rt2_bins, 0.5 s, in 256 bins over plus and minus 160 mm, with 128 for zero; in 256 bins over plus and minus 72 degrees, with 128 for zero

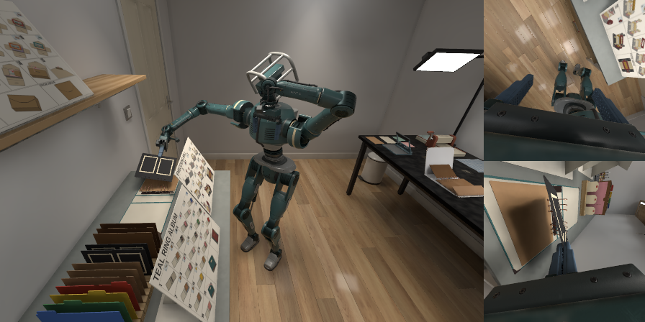R 516 -484 990, 68 57 -45, 18 46 87, 0. L 313 163 1270, 0 0 -100, 0 -100 0, 110. Base. Camera 1074 692 1649, -65 -57 -50, -67 74 2

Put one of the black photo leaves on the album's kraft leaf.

0 130 132 111 147 134 127 254 128 128 128 128 128 128 0 128 128 128
